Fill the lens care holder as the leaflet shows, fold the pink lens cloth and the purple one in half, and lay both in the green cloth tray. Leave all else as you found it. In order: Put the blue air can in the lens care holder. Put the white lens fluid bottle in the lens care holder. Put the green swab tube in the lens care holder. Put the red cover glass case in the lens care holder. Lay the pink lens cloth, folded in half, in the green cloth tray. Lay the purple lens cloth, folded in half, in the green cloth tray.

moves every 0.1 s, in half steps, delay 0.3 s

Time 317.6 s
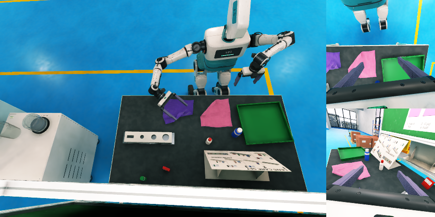C566 R513794367577530443439506421128e473791478 L625780417500600500600500510128e682726465

R637500443530500493500e562468421
R625506454525500506500e562460433
R605510463519500519500e563450438
R583514470513500527500e558444450
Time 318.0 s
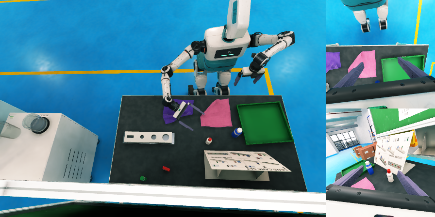C566 R547795347582527450443544431128e489789453 L625780417500600500600500510128e682726465

R561512475508502531500e554446463
R541508476503504535500e551444473
R525502476501506536500e550440477
R512494477499508535500e547442482
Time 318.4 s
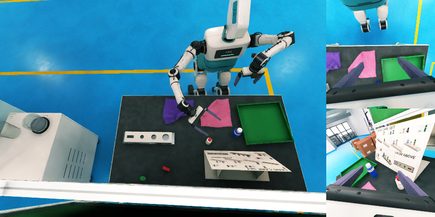C566 R567797340578543455438546436128e500780443 L625780417500600500600500510128e682726465

R502486478496508533500e541448488
R495482478495508530500e539452494
R490478479494508527500
R487474482492508523500
